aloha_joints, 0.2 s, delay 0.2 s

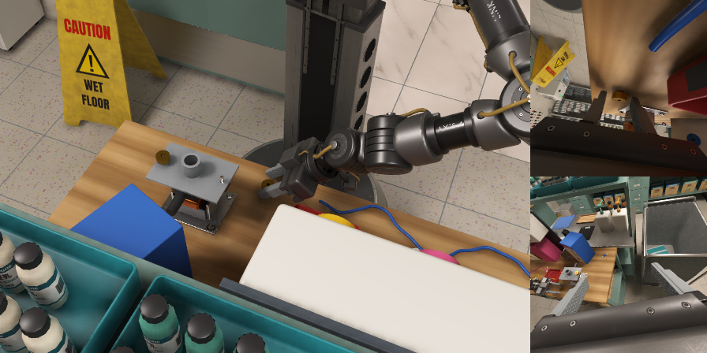R joints 20 106 12 138 -50 6 -52, 442 -372 428, 74 34 -58, 42 -91 -1, 110. L joints 77 50 -123 119 -10 -11 62, 417 148 19, 18 -68 -71, 97 24 1, 42. Torso joints 800. Camera 1029 536 972, -51 -33 -79, -54 84 -1
[1.345, 0.875, -2.141, 2.085, -0.180, -0.190, 1.078, 0.38, 0.346, 1.844, 0.209, 2.415, -0.876, 0.104, -0.900, 1.00, 0.800]

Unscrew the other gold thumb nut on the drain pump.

[1.434, 0.893, -2.128, 2.160, -0.262, -0.207, 1.080, 0.38, 0.350, 1.842, 0.207, 2.416, -0.878, 0.104, -0.901, 1.00, 0.800]
